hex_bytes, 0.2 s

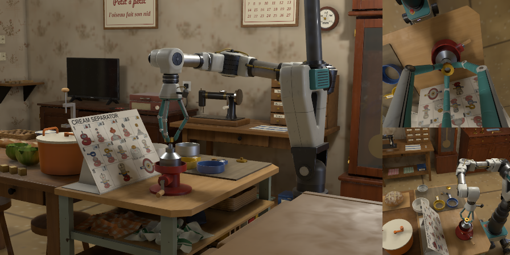R -74 327 1954, 0 100 0, -98 0 -21, 26, tips 0 -15 198, 18 12 199, -18 12 199. Base. Camera 526, 0 14 99, 100 -1 0

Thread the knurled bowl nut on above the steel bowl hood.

8077D384A800800800D1C800800800800800800800800800800800800
